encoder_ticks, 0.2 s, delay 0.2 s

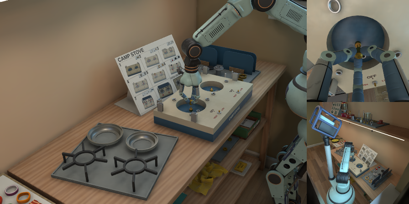R joints -47 49 76 -5 52 -168, 411 445 920, 0 0 -100, -79 -61 0, 10, tips 0 -11 146, 12 7 146, -12 7 146. Torso joints 309. Base. Camera -267 1684 1714, 51 -71 -49, -82 -56 -4
1517,2604,2910,1991,2638,139,10,0,-11,146,12,7,146,-12,7,146,309,0,0,2048

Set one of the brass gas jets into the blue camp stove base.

1518,2626,2906,1989,2621,141,0,0,0,140,-4,-1,136,5,0,136,309,0,0,2048
